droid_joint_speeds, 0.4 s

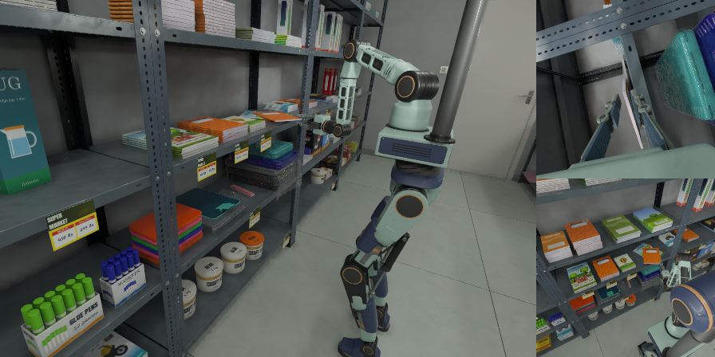R joints 35 66 1 117 -16 -93 89, 590 -298 962, 94 -33 1, 1 0 -100, 24. Torso joints 423. Base. Camera -66 1200 1263, 45 -81 -38, -86 -51 5

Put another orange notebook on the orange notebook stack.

[-0.01, 0.01, 0.02, -0.12, 0.02, 0.11, 0.01, 0.83, 0.000, 0.000, 0.000, 0.000]
